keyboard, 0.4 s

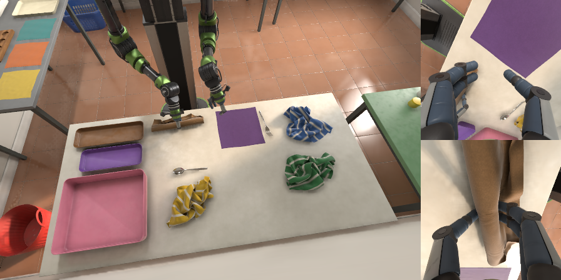R -205 1036 623, 0 100 0, -21 0 98, 30, tips 0 -29 146, 12 18 148, -12 18 148. L 25 915 640, 0 100 0, 62 0 -78, 45, tips 0 32 146, 12 -31 147, -12 -31 147. Base. Camera 1057, -1 90 44, 100 1 0

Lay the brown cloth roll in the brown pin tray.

R> r6 x16 thumb 0 11 -5 index 0 -8 -3 middle 0 -8 -3
